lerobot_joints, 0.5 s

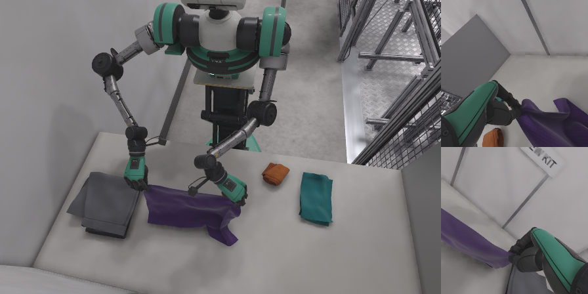R joints 65 58 -82 101 26 -40 63, 589 -216 1035, 32 5 -95, 94 13 32, 0, tips 15 44 124, 22 53 126, 3 48 126, -12 47 122, -28 49 110. L joints 47 -1 -33 67 -22 -107 83, 588 151 1037, 5 11 -99, -41 -90 -12, 0, tips 14 -40 125, 22 -51 126, 9 -53 127, -13 -48 121, -28 -49 109. Torso joints 404. Base. Camera 855 219 1950, -47 -16 -87, -20 98 -8
{"right_j1.pos": 65.2, "right_j2.pos": 57.7, "right_j3.pos": -81.8, "right_j4.pos": 100.6, "right_j5.pos": 26.2, "right_j6.pos": -40.1, "right_j7.pos": 62.6, "right_grip.pos": 0, "right_thumb_x.pos": 15.3, "right_thumb_y.pos": 43.9, "right_thumb_z.pos": 123.6, "right_index_x.pos": 22.0, "right_index_y.pos": 53.0, "right_index_z.pos": 126.5, "right_middle_x.pos": 2.8, "right_middle_y.pos": 47.7, "right_middle_z.pos": 125.8, "right_ring_x.pos": -12.4, "right_ring_y.pos": 47.0, "right_ring_z.pos": 122.1, "right_little_x.pos": -27.9, "right_little_y.pos": 49.4, "right_little_z.pos": 109.5, "left_j1.pos": 47.4, "left_j2.pos": -0.6, "left_j3.pos": -33.1, "left_j4.pos": 66.6, "left_j5.pos": -21.9, "left_j6.pos": -107.4, "left_j7.pos": 82.8, "left_grip.pos": 0, "left_thumb_x.pos": 14.0, "left_thumb_y.pos": -39.7, "left_thumb_z.pos": 125.0, "left_index_x.pos": 21.8, "left_index_y.pos": -51.3, "left_index_z.pos": 126.0, "left_middle_x.pos": 9.1, "left_middle_y.pos": -52.9, "left_middle_z.pos": 127.5, "left_ring_x.pos": -12.8, "left_ring_y.pos": -47.5, "left_ring_z.pos": 121.2, "left_little_x.pos": -27.6, "left_little_y.pos": -48.9, "left_little_z.pos": 109.3, "t1.pos": 403.6, "forward.pos": 0.0, "left.pos": 0.0, "turn_left.pos": 0.0}

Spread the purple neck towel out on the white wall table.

{"right_j1.pos": 56.8, "right_j2.pos": 62.2, "right_j3.pos": -80.2, "right_j4.pos": 107.7, "right_j5.pos": 13.2, "right_j6.pos": -39.6, "right_j7.pos": 72.2, "right_grip.pos": 0, "right_thumb_x.pos": 20.4, "right_thumb_y.pos": 79.6, "right_thumb_z.pos": 102.5, "right_index_x.pos": 18.8, "right_index_y.pos": 27.7, "right_index_z.pos": 114.1, "right_middle_x.pos": 5.3, "right_middle_y.pos": 36.0, "right_middle_z.pos": 118.6, "right_ring_x.pos": -12.4, "right_ring_y.pos": 47.3, "right_ring_z.pos": 122.0, "right_little_x.pos": -27.8, "right_little_y.pos": 50.2, "right_little_z.pos": 109.5, "left_j1.pos": 40.4, "left_j2.pos": -0.4, "left_j3.pos": -32.5, "left_j4.pos": 72.8, "left_j5.pos": -24.3, "left_j6.pos": -112.9, "left_j7.pos": 88.8, "left_grip.pos": 0, "left_thumb_x.pos": 20.3, "left_thumb_y.pos": -81.0, "left_thumb_z.pos": 101.8, "left_index_x.pos": 18.1, "left_index_y.pos": -25.9, "left_index_z.pos": 112.8, "left_middle_x.pos": 4.7, "left_middle_y.pos": -38.0, "left_middle_z.pos": 119.2, "left_ring_x.pos": -12.8, "left_ring_y.pos": -47.4, "left_ring_z.pos": 121.1, "left_little_x.pos": -27.3, "left_little_y.pos": -49.1, "left_little_z.pos": 109.2, "t1.pos": 403.6, "forward.pos": 0.0, "left.pos": 0.0, "turn_left.pos": 0.0}
